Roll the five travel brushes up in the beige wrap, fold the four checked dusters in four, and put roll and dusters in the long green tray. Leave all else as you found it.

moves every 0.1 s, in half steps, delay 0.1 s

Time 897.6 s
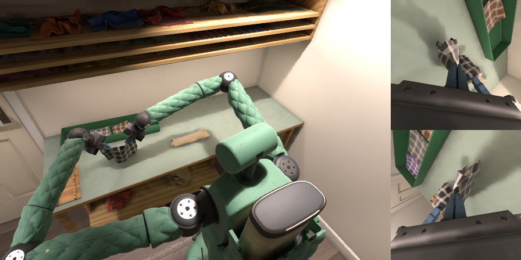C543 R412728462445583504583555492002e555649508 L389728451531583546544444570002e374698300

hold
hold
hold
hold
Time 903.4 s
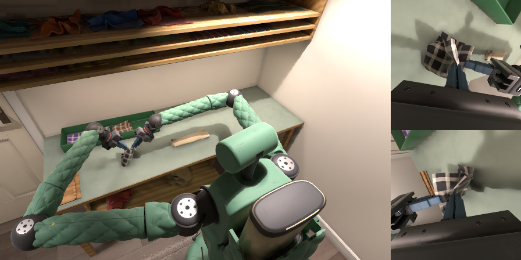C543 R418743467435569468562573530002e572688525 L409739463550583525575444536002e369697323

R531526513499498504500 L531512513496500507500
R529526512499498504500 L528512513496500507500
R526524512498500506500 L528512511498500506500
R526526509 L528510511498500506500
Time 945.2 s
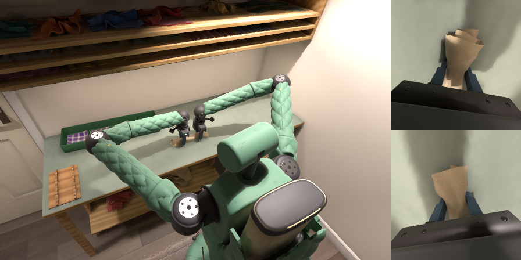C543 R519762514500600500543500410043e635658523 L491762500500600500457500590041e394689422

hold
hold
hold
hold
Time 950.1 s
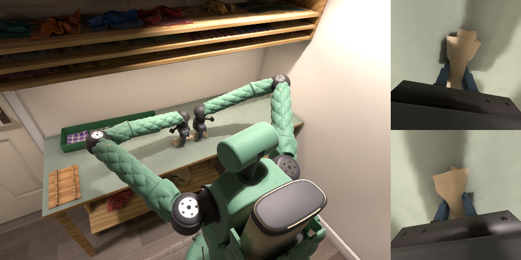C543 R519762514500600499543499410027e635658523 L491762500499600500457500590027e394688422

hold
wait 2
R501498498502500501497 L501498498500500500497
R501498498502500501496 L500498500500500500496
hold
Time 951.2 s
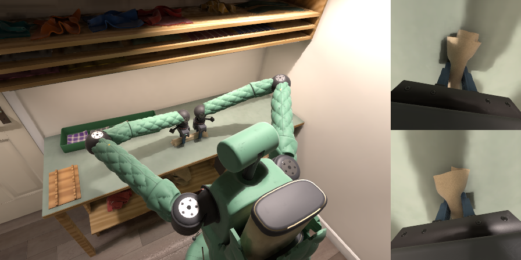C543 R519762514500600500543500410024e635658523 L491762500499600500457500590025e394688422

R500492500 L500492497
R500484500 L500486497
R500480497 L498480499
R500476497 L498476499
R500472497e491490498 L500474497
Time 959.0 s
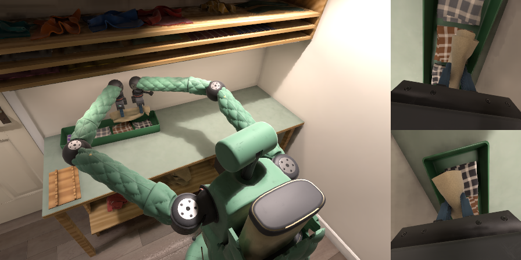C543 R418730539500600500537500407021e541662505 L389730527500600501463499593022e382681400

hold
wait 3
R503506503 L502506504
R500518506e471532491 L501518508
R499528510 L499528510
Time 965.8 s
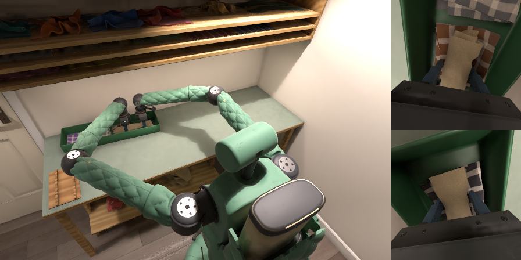C543 R420758533500600500537500407066e542673509 L392758521500600500463500593062e379692395

R500496503 L500494503
R502496504502500501506 L500496503500500500506
R502494504 L502494504
R502492501500500500503 L503492503
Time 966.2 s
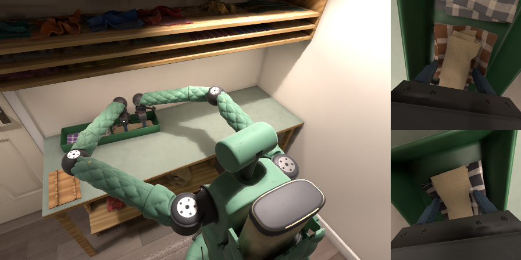C543 R420757534500600500536500407080e542673509 L391757522500600500463500593080e379692396

R501488498 L503488500
R501484498 L501484498500500500503
R503474500 L503474500
R503464500e484500489 L503464500
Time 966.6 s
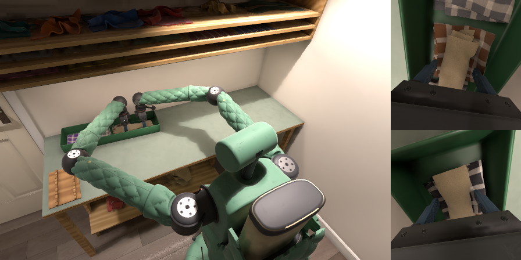C543 R419756534500600500536500407083e542672509 L391756523500600500463500593083e379692396

R504458498 L503458500
R504456498 L503456497
R506456500 L500454497e507488514
R508454499 L497452495e507482511
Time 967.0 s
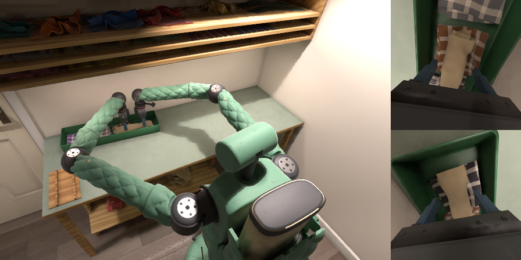C543 R420748534500600500536500407083e543668508 L391748523500600500463500593083e379689396

R514450496 L496450489
R517450496e498494496 L496450486
R517454496e497490495 L495454488
R514466496 L495464490
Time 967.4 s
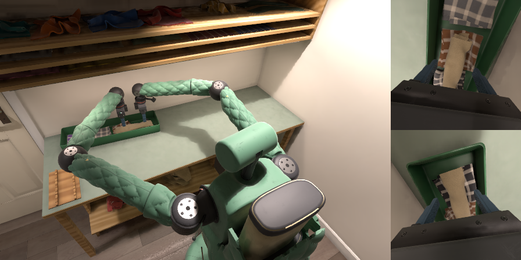C543 R422738534500600500536500407083e546662508 L390738521500600500463500593083e379684394

R508480499 L497478495
hold
hold
hold
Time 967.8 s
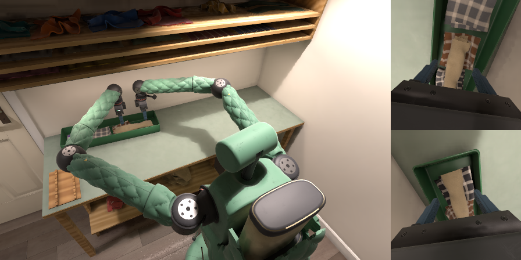C543 R423733534500600500536500407083e547659508 L389733520500600500463500593083e379682393

R532492493500498500500 L502492476
R564488489 L499488452
R584484488500498500500e562486526 L498484438
R593484487500496500500e570482526 L498484432
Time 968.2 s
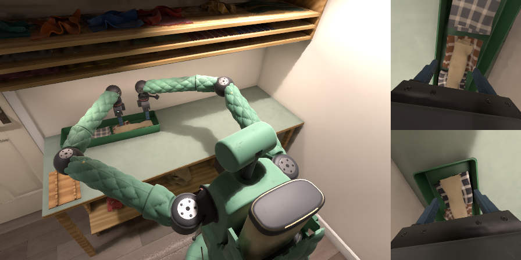C543 R429733533500600500537500407083e554657511 L388733515500600500464500593083e377682388

R594484486e574486524 L497486429
R597488485500498500500e575488523 L497488426
R598488484e577490521 L499488428
R594488483498498499500e572492517 L503488432500498500500
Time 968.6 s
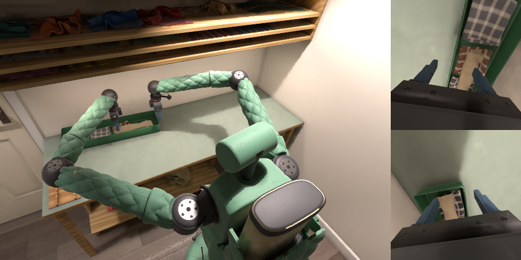C543 R450730530500600501539501408083e575649516 L387730499500600501463499593083e372683373

R598490481498496499500e575492514 L506490431
R591492480e569496512 L508492436
R557494488 L507494461
R520498496 L503496487
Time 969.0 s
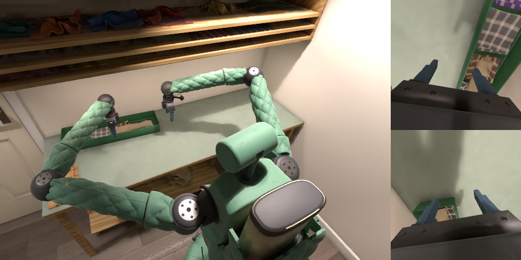C543 R470728525500600501541501409083e594645518 L388729484499600501463499593083e370684359

R503500500
hold
R510496498 L504494493
R546492487 L510490467500498500500
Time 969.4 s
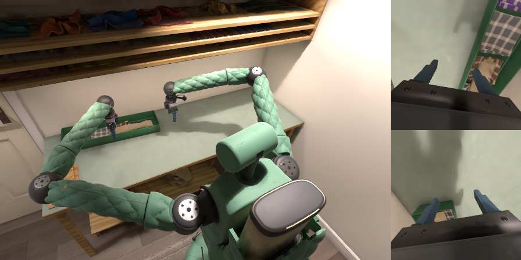C543 R472729525501600500541500409083e596645519 L387729483500600500463499593083e370684358

R583492477e566498506 L512490439
R603490472499498502500e584496503 L514490428
R601490471e581500501 L516490429500498500500
R596494474e578504498 L515496434
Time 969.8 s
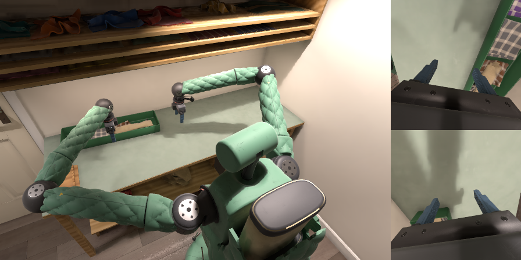C543 R487728521500600500542500409083e611642519 L389727472499600501462499592083e369685347

R592496476498498499500e574504497 L512496439
R587496475 L513496442
R579494478501498498500 L513494445498498499500
R572496480 L512494449
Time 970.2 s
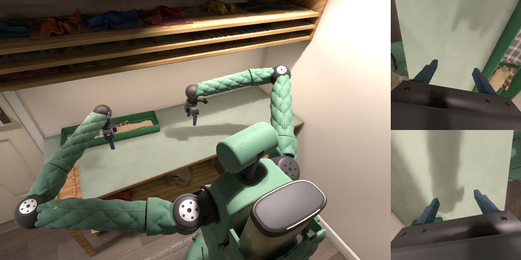C543 R507727515500600500543500410083e630642517 L392727458500600501461499592083e369687335

R557496483e542506494 L510494461500498500500
R533496492e518504497 L507498477
R511496496e499504502
Re490504505 L500498500e499494510
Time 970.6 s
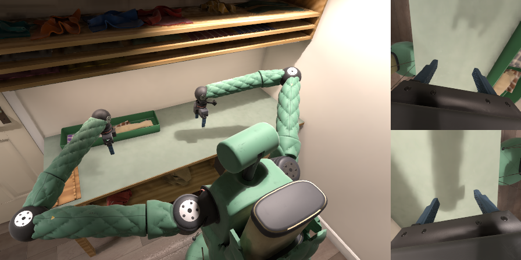C543 R519726511500600501543500410083e642642515 L394726450500600501459499591083e369689327

hold
hold
R504498498
hold
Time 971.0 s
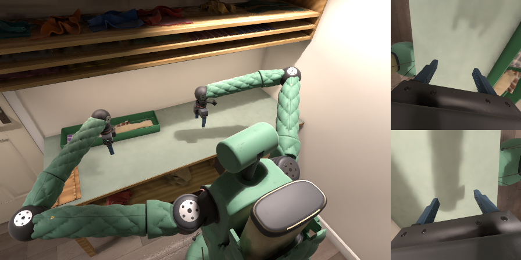C543 R519726511500600500543500410083e642642515 L393727450500600500459500591083e369688327

hold
hold
hold
hold
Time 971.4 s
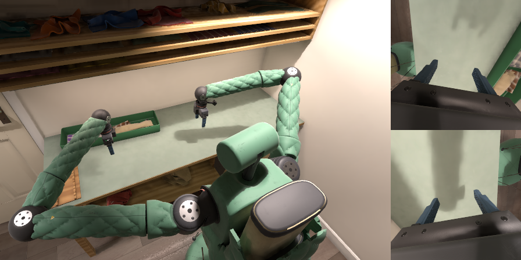C543 R519727511501600500543500410083e642642515 L393727450500600500459500591083e369688327

hold
hold
hold
hold
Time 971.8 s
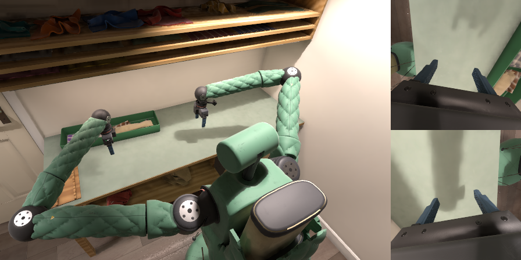C543 R519727511501600500543500410083e642642515 L393727450500600500459500591083e369688327

done
